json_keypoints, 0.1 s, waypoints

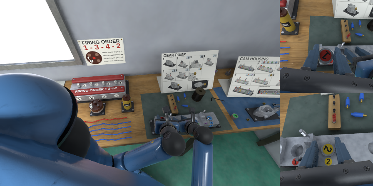R 511 16 84, 51 50 -70, 70 -72 0, 41. L 405 91 198, 65 37 -66, 46 -89 -4, 36. Base. Camera 95 39 768, 54 32 -78, 51 -86 0
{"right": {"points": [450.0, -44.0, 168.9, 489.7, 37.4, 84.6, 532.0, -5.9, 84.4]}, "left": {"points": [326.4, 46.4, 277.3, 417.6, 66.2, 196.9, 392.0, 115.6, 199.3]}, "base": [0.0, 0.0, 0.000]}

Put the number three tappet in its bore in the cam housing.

{"right": {"points": [451.7, -46.3, 186.4, 491.3, 35.0, 102.0, 533.6, -8.2, 101.8]}, "left": {"points": [325.7, 47.3, 277.9, 409.3, 81.6, 198.3, 400.4, 99.5, 199.2]}, "base": [0.1, 0.6, 0.000]}
